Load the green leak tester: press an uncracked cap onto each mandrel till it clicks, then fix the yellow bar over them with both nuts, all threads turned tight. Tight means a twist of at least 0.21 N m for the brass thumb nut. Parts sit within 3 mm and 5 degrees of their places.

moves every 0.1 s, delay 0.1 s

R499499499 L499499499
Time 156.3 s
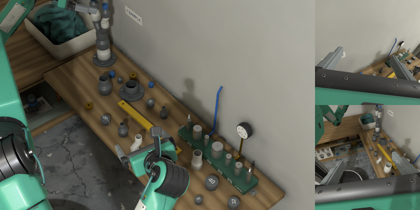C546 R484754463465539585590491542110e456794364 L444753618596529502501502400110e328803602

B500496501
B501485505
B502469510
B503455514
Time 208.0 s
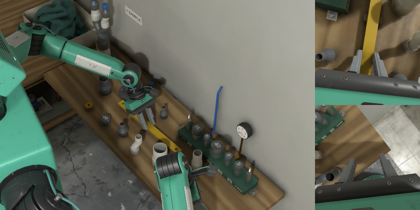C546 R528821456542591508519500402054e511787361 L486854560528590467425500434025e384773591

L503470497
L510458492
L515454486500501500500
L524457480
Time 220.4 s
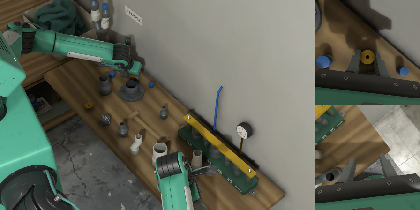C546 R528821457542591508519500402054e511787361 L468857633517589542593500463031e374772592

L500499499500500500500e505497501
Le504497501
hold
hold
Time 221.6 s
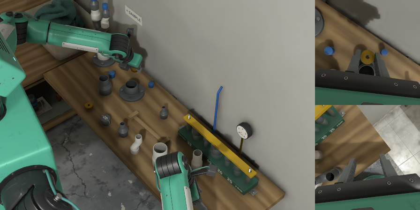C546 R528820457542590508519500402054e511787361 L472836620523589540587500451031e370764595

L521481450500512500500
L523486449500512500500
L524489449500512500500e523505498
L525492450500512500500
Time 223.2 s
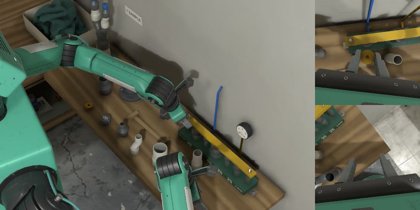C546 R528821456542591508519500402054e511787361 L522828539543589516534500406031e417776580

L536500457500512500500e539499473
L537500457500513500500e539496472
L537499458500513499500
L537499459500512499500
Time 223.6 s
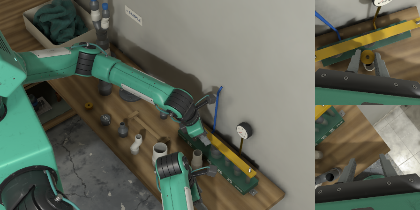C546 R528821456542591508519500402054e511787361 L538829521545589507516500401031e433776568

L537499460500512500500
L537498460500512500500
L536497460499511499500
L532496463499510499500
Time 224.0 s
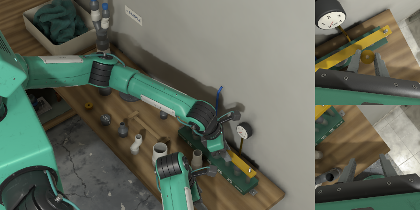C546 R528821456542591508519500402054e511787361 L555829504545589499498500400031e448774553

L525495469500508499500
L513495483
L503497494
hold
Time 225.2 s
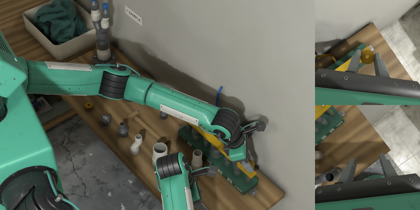C546 R529821456542591508519500402054e511787361 L571829496545589495489500401031e460770536

L500508502
L499509501
L498511500
L499508500
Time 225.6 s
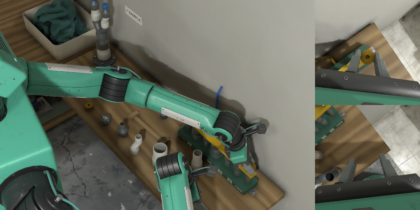C546 R528821456542591508519500402054e511787361 L572833496546589495489500401031e461771533

L499503500
hold
hold
L498502500500501501516
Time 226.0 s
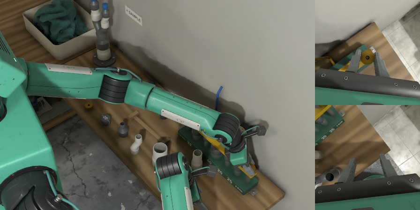C546 R528821456542591508519500402054e511787361 L572834496546589495489500401030e461772532

hold
L498500500499500500500
hold
R503496507500500500495 L495491504
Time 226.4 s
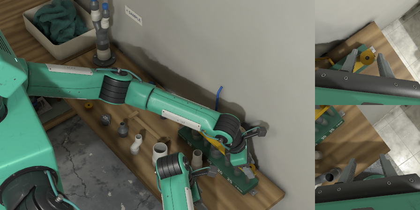C546 R529821456542591508519500402054e511787361 L572835496545589495489500401046e461772532

R512491519499500501500 L489480508
R521488530499500502500e516490531 L483472519500498500504
R526487535e517488534 L478473533500495500500
R529488535500500502500 L474477542500494500500
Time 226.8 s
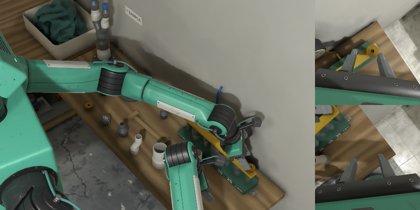C546 R535817465540591507519500402049e515785368 L567827502546589496491500400050e458771540

R531491534 L470483545500493501500
R533493533500500502500 L467488545500492501500
R533497532500500502500 L464492544500492501500
R534500532500500502500 L461495543500493501500
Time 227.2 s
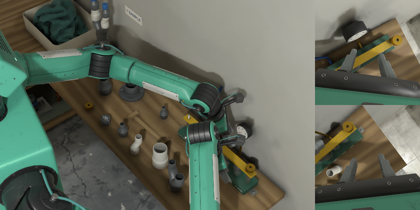C546 R549815479537593507518500402049e520781383 L554821520545589501502500400050e447769558

R534504531500500502500 L460497541500493501500
R532511527 L459499538499492501500
R529518521500500501500 L456500537499492500500
R520518513 L455500535500492500500
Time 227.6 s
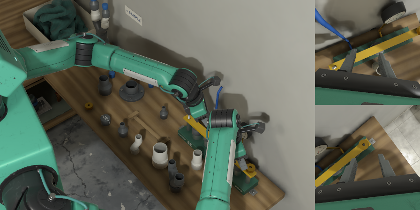C546 R563818492534594506518500402049e521778398 L537820537544589505513499401050e432770573

R509509505 L454500533500493501500
L453501531500493501500
L452501530500492501500
L452502529500492501500
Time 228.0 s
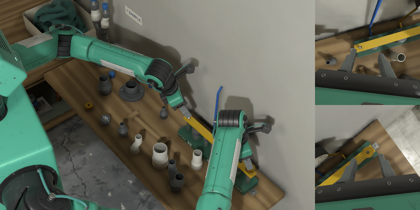C546 R567822494533594506518500402049e521778402 L517820551543590510524499403050e412770585

L451503528500492501500
L450503526500493501500
L449503524500493501500e453489513
R499499499 L449504522500493501500e453486511
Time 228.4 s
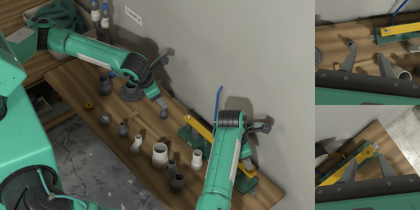C546 R567822494533594506518500402049e521778402 L496822563541590514534499406050e392768592

L448504521500492501500e453484509
L448505520500492501500
L448505519500492500500
L447506518500492500500
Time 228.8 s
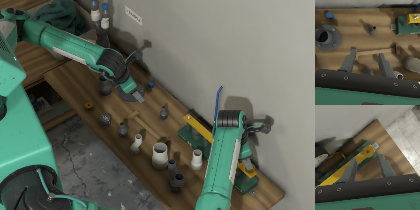C546 R567822494533594506518500402049e521778402 L474824572539590519545499411050e371761596

L447507516500493501500
L446508514500493501500
L446509513500492501500
L447511511500492501500
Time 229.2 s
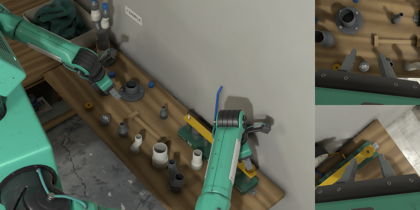C546 R567822494533594506518500402049e521778402 L451827579536591523554499416050e350751595

L448514510500493501500
L449519510500493501500
L453526509500492500500
L465530508500493500500
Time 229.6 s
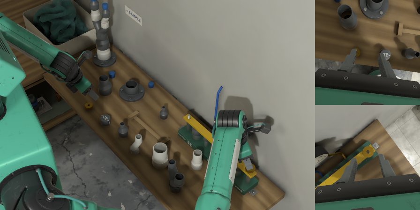C546 R567822494533594506518500402049e521778402 L429834583532591526563500423050e336739592

L483530507500494501500
L495523505500496501500
L500511502
hold
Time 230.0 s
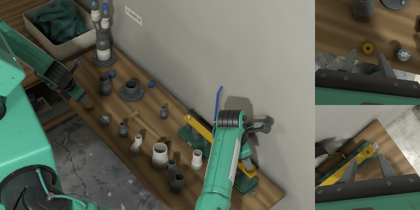C546 R567822495533594506518500402049e521778402 L423845586530591529569500428050e334740592

hold
hold
hold
L505515503
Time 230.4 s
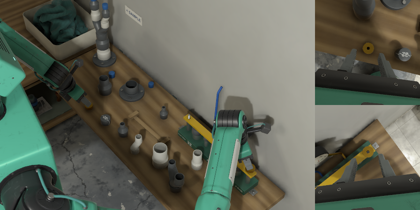C546 R567822494533594506518500402049e521778402 L423846586530591529569500428050e335740592

L510529506
L510528506
L507517504
L502507501
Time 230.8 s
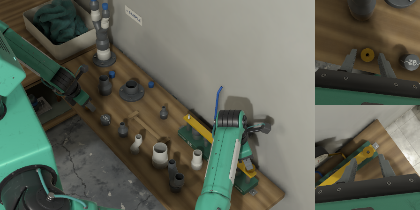C546 R567822495533594506518500402049e521778402 L426856589530591528569500428050e339748592

L500501499
hold
L499499500500500500460
L500499499500500500460
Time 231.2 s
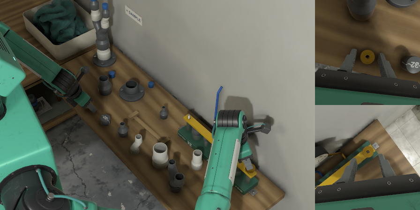C546 R567822494533594506518500402049e521778402 L426857589530591529569500427050e340749592

L500499499500500500460
L500499499500500500470
hold
L499499499
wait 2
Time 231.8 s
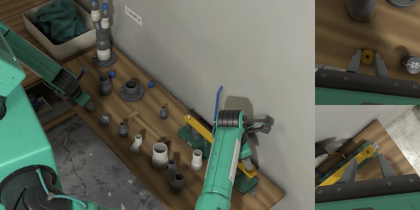C546 R567822494533594506518500402049e521778402 L427857589530591528569500427029e340749592

L505487497
L512475494500501500500
L525470489500506500500e509499503
L536473484500511500500e517507504
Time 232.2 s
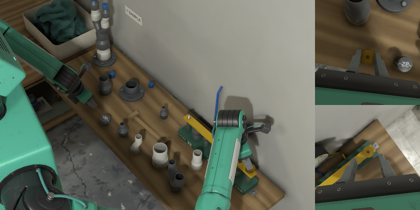C546 R567822495533594506518500402049e521778402 L430851588530591528568500427029e340748593

L544477481500513500500e523513505
L545482480500513500500e527517505
L547484480500514499500
L547486480500514499500
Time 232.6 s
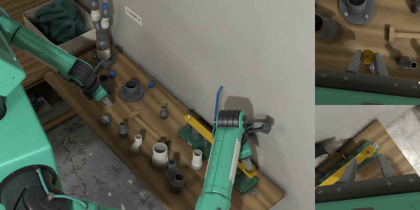C546 R567822494533594506518500402049e521778402 L449842581534591521553500415029e348752595

L547487479501514499500
L548487479501514500500
L548488479500513500500
L547488479500513499500
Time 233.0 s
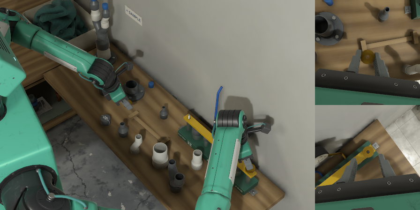C546 R567822494533594506518500402049e521778402 L469837573538591514534500406029e363760595

L547489479500514499500e544510497
L547489479500514500500e546507496
L547489479500514500500e546506494
L548488479500514499500
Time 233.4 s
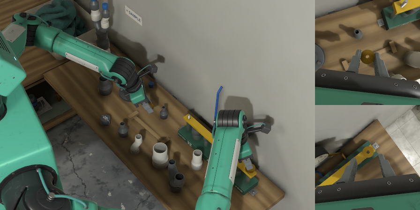C546 R567822494533594506518500402049e521778402 L490834564540591506515500401029e380765595

L547488479500513499500
L545489480500513500500
L540489482501511500500
L533489485501509499500
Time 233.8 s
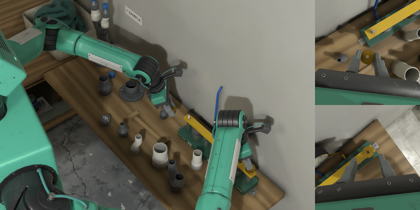C546 R567822494533594506518500402049e521778402 L510830556541591497495499400029e399767591

L519493490500505499500
L506496496
hold
hold
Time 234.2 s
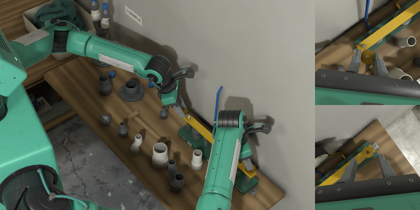C546 R567822494533594506518500402049e521778402 L517828553541591495489500401029e408767588

L510501503
L519503506
L517505505
L508506502
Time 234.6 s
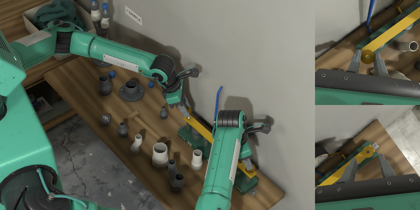C546 R567822494533594506518500402049e521778402 L522829555541591495489500401029e411767586

L501507500
L499508499
L499510499
L499512500
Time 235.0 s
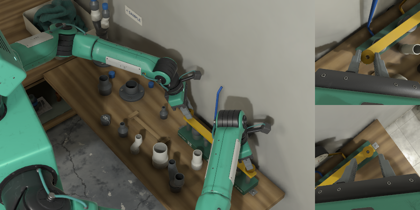C546 R567822494534594506518500402049e521778402 L523832556541591495489500401029e413769585

L499507500
hold
hold
L499502501500500500519
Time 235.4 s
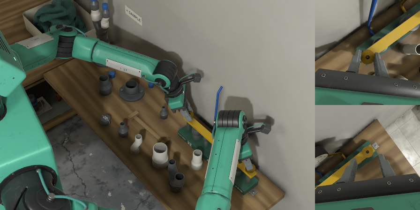C546 R567822494533594506518500402049e521778402 L523835555541591495489500401029e413770584

hold
hold
hold
R499499499 L499498498500501501500
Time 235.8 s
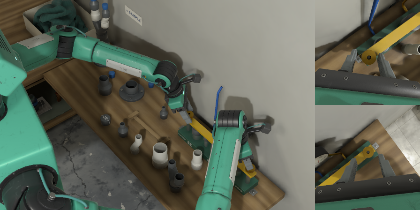C546 R567822495533594506518500402049e521778402 L523836556541591495489500401048e413770584

R501505499500501503500 L499498498501506504500
R503512500499503506500 L499498498502511507500
R505514500499504508500 L499499499502513509500
R504513500499504508500 L499500498502514510500
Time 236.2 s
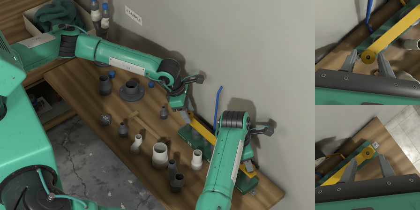C546 R568825495528596504516500401049e520778404 L523835556534594493478500402048e415769584

R503512499499504508500 L499499498503514509500
R502511499499504507500 L498499498504514509500
R503510499500504507500 L498499499504514509500
R502509500500504508500 L498499499505514509500
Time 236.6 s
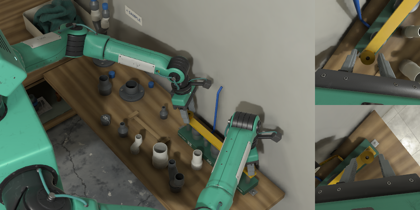C546 R570831495517599501510500400049e520778409 L523836555519598491459500409048e422766581

R502508499499504508500 L498499499505513508500
R501506499499503507500 L498500499505513508500
R500504499500503507500 L498500500506513507500
R500503500501508507460 L499499499506517507460
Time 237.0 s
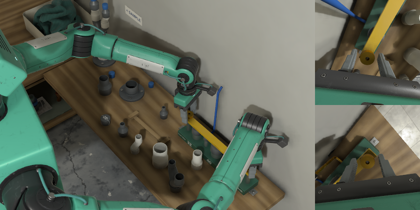C546 R571835495506600500504500400049e519777415 L523836555505600496442500419048e429763578

R499501500501526505460 L498500499505531504460
R499500499500545502461 L499499499502547501460
R498499500500554500500 L498499499500555500500
R498499500500557500500 L499499499500557499500
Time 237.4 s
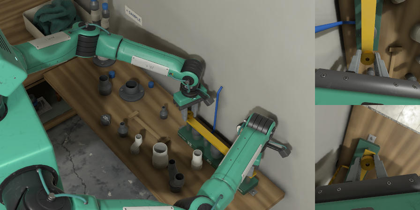C546 R571835494500600500459500409029e518777418 L523836555500600500409500459029e434761576

R499499500500557501500e493507510 L499499499500556499500
R499499501500557501500 L499499499500557499500
R499499501500557501500 L499499499500557499500
R500499501500558500500 L499499499500558499500
